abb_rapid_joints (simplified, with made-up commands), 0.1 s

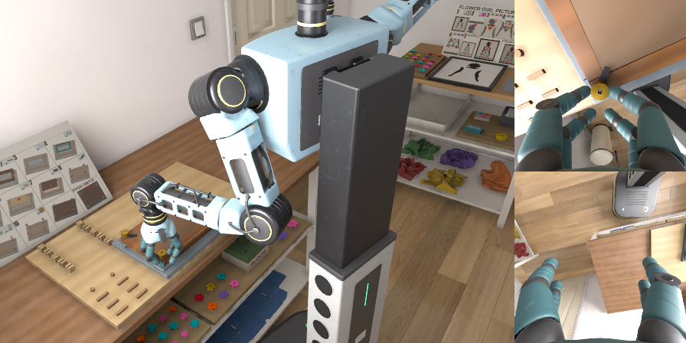R joints 19 115 -13 126 -66 83 118, 341 -370 424, 0 0 -100, 0 100 0, 112, tips 19 -66 131, 19 66 131, -19 66 131, -19 -66 131. L joints -28 -7 24 122 6 -94 53, 245 338 75, 0 -1 -100, -23 -97 1, 23, tips 18 19 132, 19 -20 131, -19 -13 131, -19 14 131. Torso joints 831. Base. Camera -586 690 904, 64 -53 -55, -66 -75 -4
T_ROB_R: MoveAbsJ [19.5,114.8,-12.7,126.2,-66.2,83.0,117.7], v10, fine, tool0;
T_ROB_R: g_MoveTo 111.7;
T_ROB_R: Set_thumb [18.6,-65.9,131.1];
T_ROB_R: Set_index [18.6,65.8,131.2];
T_ROB_R: Set_middle [-18.6,65.8,131.2];
T_ROB_R: Set_ring [-18.6,-65.8,131.2];
T_ROB_L: MoveAbsJ [-27.7,-6.8,24.0,121.5,6.0,-93.7,52.9], v10, fine, tool0;
T_ROB_L: g_MoveTo 23.1;
T_ROB_L: Set_thumb [18.1,19.0,131.5];
T_ROB_L: Set_index [18.6,-20.3,131.2];
T_ROB_L: Set_middle [-18.6,-13.4,131.0];
T_ROB_L: Set_ring [-18.6,13.9,131.0];
Set_torso [830.8];
Set_base [0.0,0.0,0.0];

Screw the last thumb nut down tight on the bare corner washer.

T_ROB_R: MoveAbsJ [19.5,114.8,-12.6,126.2,-66.1,83.0,117.8], v10, fine, tool0;
T_ROB_R: Set_thumb [18.6,-65.8,131.2];
T_ROB_R: Set_index [18.6,65.7,131.2];
T_ROB_R: Set_middle [-18.6,65.7,131.2];
T_ROB_R: Set_ring [-18.6,-65.7,131.2];
T_ROB_L: MoveAbsJ [-26.9,-10.2,23.9,122.1,2.2,-93.6,74.3], v150, fine, tool0;
T_ROB_L: g_MoveTo 21.6;
T_ROB_L: Set_thumb [18.0,18.3,131.4];
T_ROB_L: Set_index [18.6,-19.2,131.3];
T_ROB_L: Set_middle [-18.6,-8.4,131.0];
T_ROB_L: Set_ring [-18.6,8.8,131.0];
